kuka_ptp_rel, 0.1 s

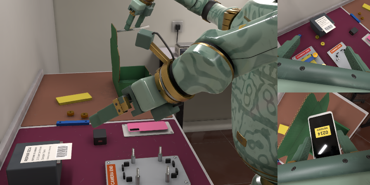R joints 104 100 -67 113 117 -121 -85, 387 -581 269, 35 -34 -87, -70 -71 -1, 64. L joints -13 129 14 124 135 -7 156, 526 219 243, 60 -55 -58, -72 -69 -10, 110. Torso joints 278. Base. Camera 578 759 487, -15 -92 -36, -99 16 0

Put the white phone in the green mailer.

R: PTP_REL {A1 1.10, A2 0.19, A3 -5.33, A4 0.71, A5 -3.85, A6 3.66, A7 1.07}
R: GRIP(52.0)
L: PTP_REL {A1 0.01, A2 0.03, A3 -0.05, A4 0.05, A5 -0.03, A6 0.08, A7 -0.01}
